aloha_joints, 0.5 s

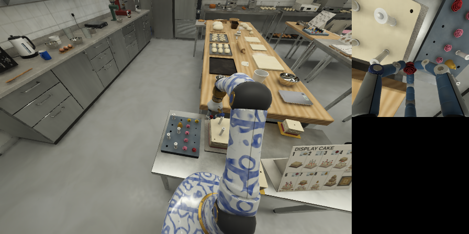R joints -5 37 -2 86 2 57 -81, 580 30 185, -1 0 -100, 13 99 0, 22, tips 0 -20 145, 16 9 144, -16 9 144. Torso joints 579. Base. Camera 16 165 800, 64 12 -76, 18 -98 0
[-0.085, 0.652, -0.044, 1.506, 0.037, 0.992, -1.406, 0.15, 0.000, -0.020, 0.145, 0.016, 0.009, 0.144, -0.016, 0.009, 0.144, 0.579, 0.000, 0.000, 0.000]

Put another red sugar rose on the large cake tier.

[-0.011, 0.861, -0.044, 1.182, 0.034, 1.105, -1.584, 0.05, 0.000, -0.005, 0.138, -0.003, -0.002, 0.133, 0.003, -0.001, 0.132, 0.580, 0.000, 0.000, 0.000]
